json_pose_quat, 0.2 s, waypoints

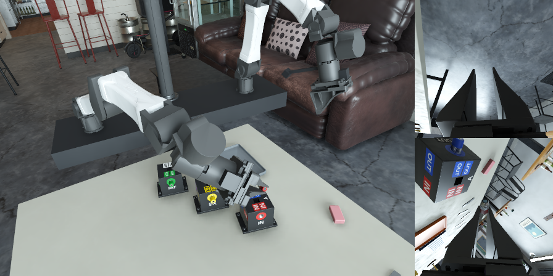R 630 29 118, 38 76 -52, -24 63 74, 11. L 401 376 103, 30 9 -95, -50 86 -8, 24. Camera 982 -200 522, -79 27 -55, 37 92 -8
{"right": {"position": [0.630, 0.029, 0.118], "rotation": [0.229, -0.024, 0.872, 0.431], "gripper": 0.011}, "left": {"position": [0.401, 0.376, 0.103], "rotation": [0.161, -0.263, 0.951, 0.005], "gripper": 0.024}}

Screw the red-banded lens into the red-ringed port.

{"right": {"position": [0.656, 0.018, 0.122], "rotation": [0.211, 0.088, 0.848, 0.478], "gripper": 0.001}, "left": {"position": [0.402, 0.375, 0.103]}}
